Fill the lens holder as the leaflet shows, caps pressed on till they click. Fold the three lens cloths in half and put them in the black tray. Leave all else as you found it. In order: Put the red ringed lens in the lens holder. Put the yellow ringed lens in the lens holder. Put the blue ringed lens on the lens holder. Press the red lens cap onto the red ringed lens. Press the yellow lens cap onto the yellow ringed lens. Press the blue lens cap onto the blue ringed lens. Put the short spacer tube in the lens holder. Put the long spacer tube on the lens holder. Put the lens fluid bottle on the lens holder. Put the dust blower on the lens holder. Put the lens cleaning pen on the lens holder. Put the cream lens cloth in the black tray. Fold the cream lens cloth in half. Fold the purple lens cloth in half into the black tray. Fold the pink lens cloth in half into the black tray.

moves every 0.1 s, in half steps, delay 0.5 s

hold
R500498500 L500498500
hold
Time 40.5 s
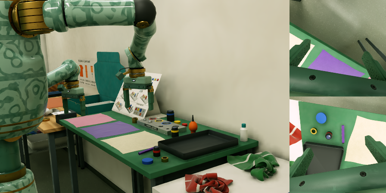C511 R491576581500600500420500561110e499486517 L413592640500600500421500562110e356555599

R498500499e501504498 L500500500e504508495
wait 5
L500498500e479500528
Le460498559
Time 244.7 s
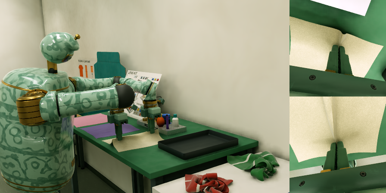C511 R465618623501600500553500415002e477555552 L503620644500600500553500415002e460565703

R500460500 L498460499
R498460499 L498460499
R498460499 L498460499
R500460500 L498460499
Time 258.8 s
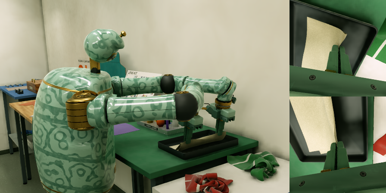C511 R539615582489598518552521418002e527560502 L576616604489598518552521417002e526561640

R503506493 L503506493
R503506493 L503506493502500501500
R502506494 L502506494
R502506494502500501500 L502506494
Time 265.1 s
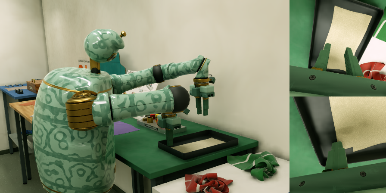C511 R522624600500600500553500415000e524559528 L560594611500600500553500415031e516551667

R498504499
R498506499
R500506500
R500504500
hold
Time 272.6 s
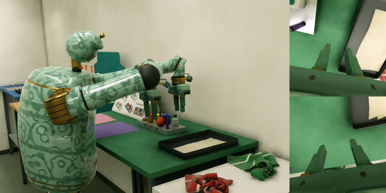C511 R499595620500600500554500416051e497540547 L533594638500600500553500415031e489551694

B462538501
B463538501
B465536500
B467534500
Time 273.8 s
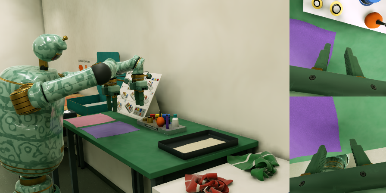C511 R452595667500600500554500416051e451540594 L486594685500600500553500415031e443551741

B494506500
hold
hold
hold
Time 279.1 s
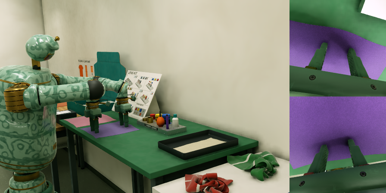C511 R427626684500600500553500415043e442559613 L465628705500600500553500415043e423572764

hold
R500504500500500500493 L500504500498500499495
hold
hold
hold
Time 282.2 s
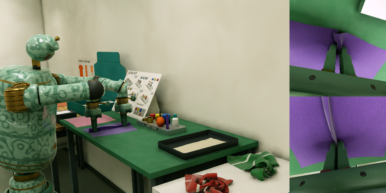C511 R427626684500600500553500415003e442559614 L465628705500600500553500415009e423572764

hold
R501504498500500500495 L500506500
hold
L500504500
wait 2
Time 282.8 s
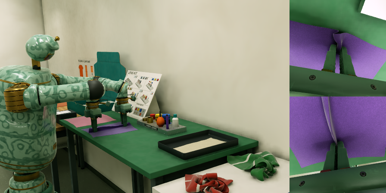C511 R427626684500600500553500415003e442559614 L465628705500600500553500415009e423572764

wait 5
R498502499 L501502498
R498500499 L501500498
R501498498 L498496499
R498494499 L498494499
R498490499 L500490500
R498488499 L500488500
R500486500 L498486499
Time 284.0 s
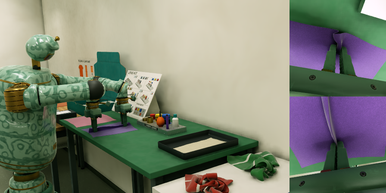C511 R427626684500600500553500415002e442559614 L465628705500600500553500415009e423572764

R500484500 L498484499
R500480500 L498482499
R498478499 L500480500
R498478499 L498478499
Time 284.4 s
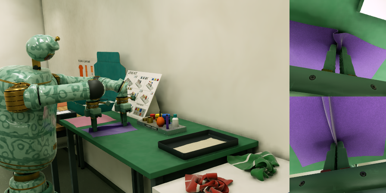C511 R427625684500600500553500415002e442558613 L465626705500600500553500415009e423571764

R500478500 L498476499
R500478500 L498476499
R498478499 L500478500
R498482499 L500482500
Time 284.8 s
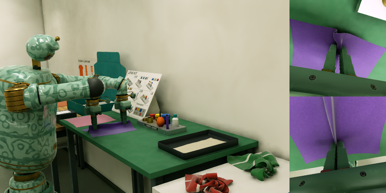C511 R427621684500600500553500415002e442556613 L465622705500600500554500416009e424568764

R500490500 L498490499
R499496502
hold
L500498500
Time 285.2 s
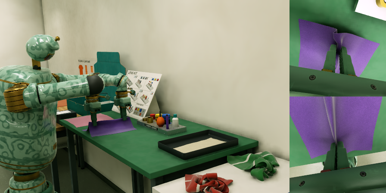C511 R427617684500600500553500415002e442553613 L465618705500600500553500416009e424566764

hold
R498498499
R498492499 L498492499
R500484500 L498484499
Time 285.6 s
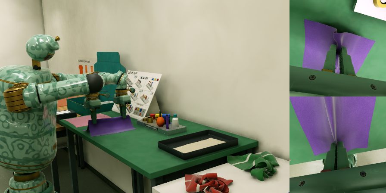C511 R427615684500600500553500415002e441552613 L465616705500600500554500416009e424565764

R499474497 L498472499
R497466497 L498464499
R496462498 L494462498
R496460498 L494462498
R495460496 L494460498
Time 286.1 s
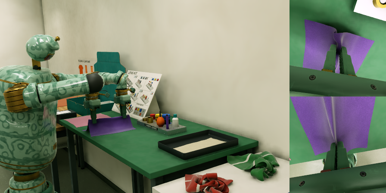C511 R427614684500600500553500415002e441551613 L465615705500600500553500416009e424564764

R493462495 L493462495
R492464494 L490464493
R488464493 L488464493
R482464490 L484464491
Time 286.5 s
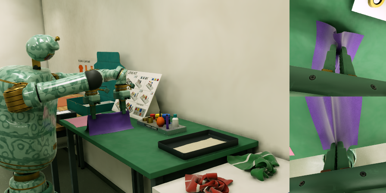C511 R427606684500600500553500415002e441546612 L465607704500600500554500416009e424559764

R479466487 L479466487
R478468486 L476468485
R478472486 L478472486
R481478490 L482478490
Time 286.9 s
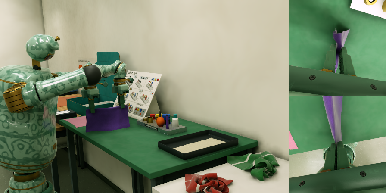C511 R425598683500600500553500415002e440541611 L463599703500600500554500416009e424553764

R486486492 L486486492
R493494497 L492492494
R496498498
hold
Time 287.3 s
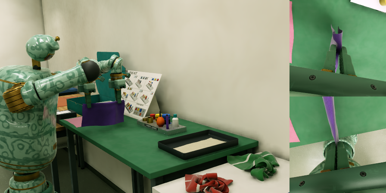C511 R421591680500600500553500415002e439536609 L459592701500600500554500416009e424548763

hold
hold
hold
hold
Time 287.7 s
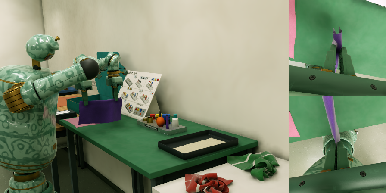C511 R419588679500600500553500415002e439535609 L456589699500600500554500416009e423546763

hold
hold
hold
hold
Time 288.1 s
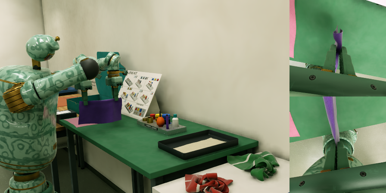C511 R419588678500600500553500415002e439535609 L456589699500600500554500416009e423546763

hold
hold
hold
hold
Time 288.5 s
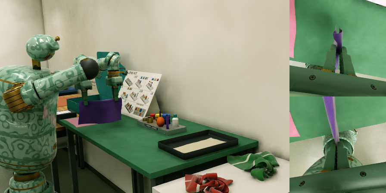C511 R419588678500600500553500415002e439535609 L456589699500600500554500416009e423547763

hold
hold
B501499500
B503497500
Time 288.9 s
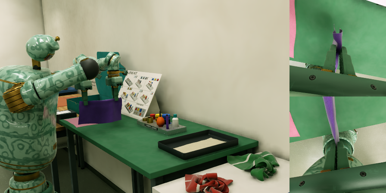C511 R419588678500600500553500415002e439535609 L456589699500600500554500416009e423547763

B504495500
B506494500
B508492500
B510489500
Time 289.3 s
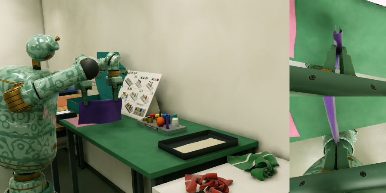C511 R419588678500600500553500415002e439535608 L457589699500600500554500416009e424547763

B511487500
B513486500
B515485500
B516483500
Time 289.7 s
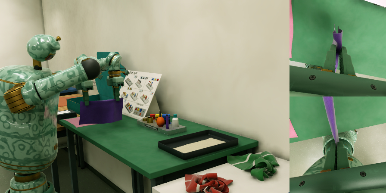C511 R421588676500600500553500415002e441535606 L459589697500600500554500416009e426547760

B517482500
B519480500
B520479500
B521478500
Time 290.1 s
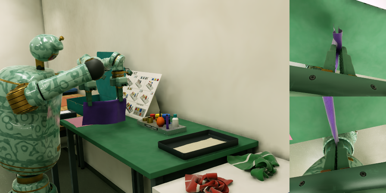C511 R427588670500600500553500415002e447535600 L465589691500600500554500416009e432546754

B522477500
B523475500
B523475500
B524474499
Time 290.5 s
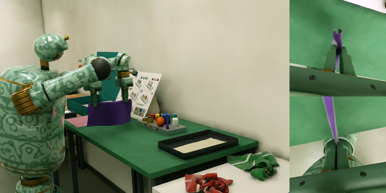C511 R435588661500600500553500415002e455535591 L473589682500600500554500416009e440547745

B525474499
L500500500 B525473500
B526473500
B526473500
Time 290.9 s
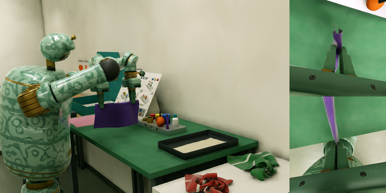C511 R445588650500600500553500415002e465535581 L483589671500600500554500416009e450547735

B525473500
B525473500
B525473500
B525474500
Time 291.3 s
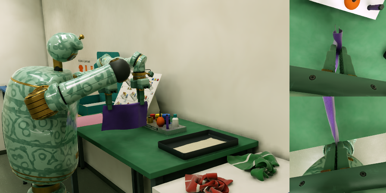C511 R457588638500600500553500415002e477535569 L495589659500600500554500416009e462547723

B524475500
B523475500
B522476500
B522477500
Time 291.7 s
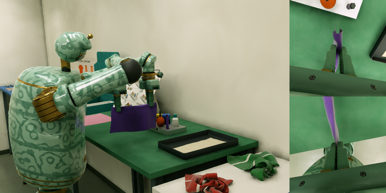C511 R468588627500600500553500415002e488535557 L506589648500600500554500416009e473547711

B521478500
B519479500
B518481499
B517482499
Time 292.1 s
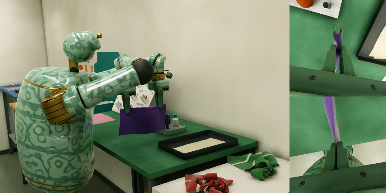C511 R478588616500600500553500415002e498535546 L516589637500600500554500416009e483547700

B516484500
B514485500
B512487500
B510489500
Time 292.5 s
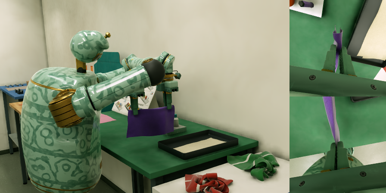C511 R487588606500600500553500415002e507535537 L525589627500600500553500415009e492547691

B509491500
B508492500
B506494500
B503496500
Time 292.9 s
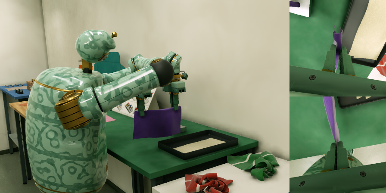C511 R493588600500600500553500415002e513535530 L531589621500600500553500415009e498547684

B501498500
hold
hold
hold
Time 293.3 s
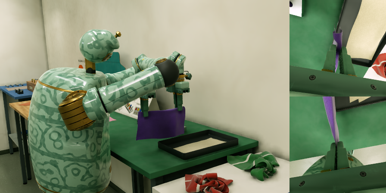C511 R497588596500600500553500415002e517535526 L535590617500600500553500415009e502547681

hold
hold
hold
hold
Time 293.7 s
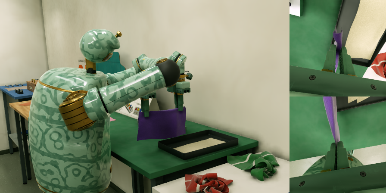C511 R497588596500600500553500415002e517535526 L535589617500600500553500415009e502547680

hold
hold
hold
hold
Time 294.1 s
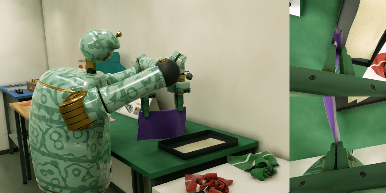C511 R497588596500600500553500415002e517535526 L535589617500600500553500415009e502547680

hold
hold
hold
hold
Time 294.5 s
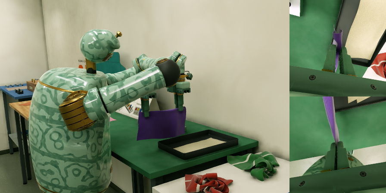C511 R497588596500600500553500415002e517535526 L535589617500600500553500415009e502547680

hold
hold
hold
hold
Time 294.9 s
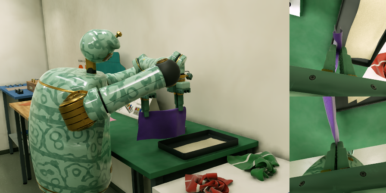C511 R497588596500600500553500415002e517535526 L535589617500600500553500415009e502547680

hold
R504498502 L504498502
R511498505 L510498507
R520500509 L518500510
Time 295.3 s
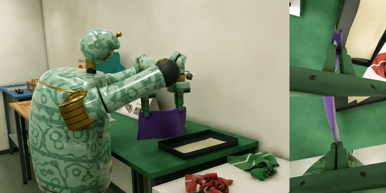C511 R497588596500600500553500415002e517535526 L535589617500600500553500415009e502547680

R525500513 L524500515
R527500514 L528500516
R529500514 L528498516
R531500513 L529498514
R529500514501498498500 L529500514
R529500514 L529502514
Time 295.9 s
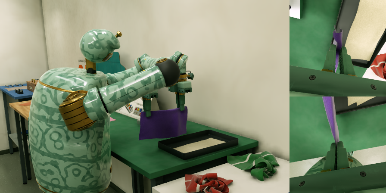C511 R500588597499600500553500415002e517535527 L538589618500600500553500415009e502547680

R529500514 L528500516
R531502515 L530502517
R533504519 L532504518
R533508520 L533506520
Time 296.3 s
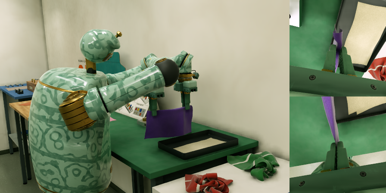C511 R507588600499600500553500415002e516535529 L545589622500600500553500415009e503548679

R532510518 L533508520
R529510514 L529510514
R526512511 L524512510
R517516505502500501500 L518516503
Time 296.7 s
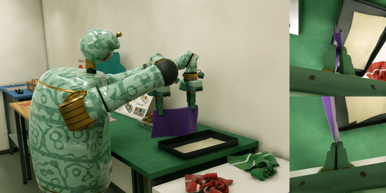C511 R514589604500600500554500416002e515536532 L552590625499600500553500415009e505550678

R510520498 L512520498502500501500
R506526492504500502500 L507526494504500502500
R504532491506500502500 L505532489506500502500
R505532489506500502500 L505532489506500502500
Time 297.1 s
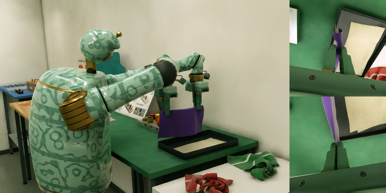C511 R521591607500600500553500415002e515538535 L559592629500600500553500415009e506552677

R505528487506500502500 L505528487506500502500
R507526483505500504500 L507526483506500502500
R508526482505500504500 L510524482506500502500
R510524481506500502500 L511524479506500502500
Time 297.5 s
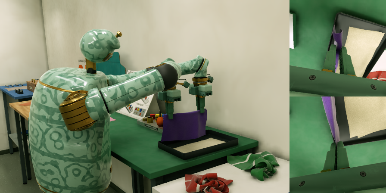C511 R523597607499600502554502416002e517542533 L561598628499600502553502415009e508555674

R511522479506500502500 L511522479506500502500
R512520477505500504500 L511520479504500502500
R512520477505500504500 L514518478503500503500
R514518478506500502500 L515516476505500504500
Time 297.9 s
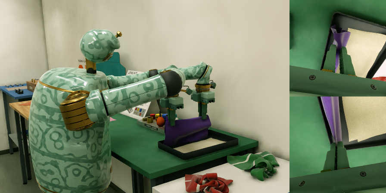C511 R525603604496600506553507416002e520547527 L563604625496600506553507415009e512558669

R515516476506500502500 L513514475506500502500
R514512473505500504500 L513512475506500501500
R514510473503500503500 L515512474506500502500
R515510474504500502500 L515510474
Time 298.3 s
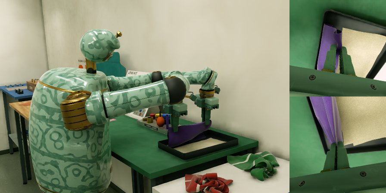C511 R528608599494599510553512416002e522551521 L566609621494599510553511416009e515560663

R515510474506500502500 L515510474504500502500
R513510475 L513510475506500502500
R513514475503500503500 L513512475506500502500
R514518478505500504500 L514516478504500502500
